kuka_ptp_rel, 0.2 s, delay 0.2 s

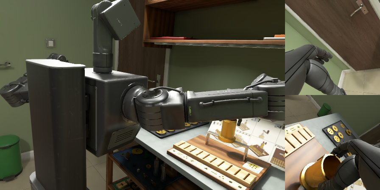R joints 109 57 -110 79 136 -77 -75, 524 -281 1015, 0 0 -100, -1 100 0, 61, tips 12 2 105, 20 76 105, 5 76 105, -8 34 55, -18 33 49. L joints 116 130 -85 117 76 -64 10, 294 608 1079, 31 14 -94, -85 -40 -34, 81, tips 13 10 103, 18 -89 104, 3 -90 105, -11 -90 102, -24 -88 86. Torso joints 684. Base. Camera -324 -514 1304, 73 64 -24, 67 -74 6

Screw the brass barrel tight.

R: PTP_REL {A1 0.00, A2 0.03, A3 0.00, A4 0.13, A5 -0.03, A6 0.07, A7 0.07}
R: GRIP(47.5)
R: SET_thumb({thumb_x 0.1, thumb_y 2.6, thumb_z 0.0})
R: SET_index({index_x 0.0, index_y -3.7, index_z 0.0})
R: SET_middle({middle_x -0.2, middle_y -3.5, middle_z 0.0})
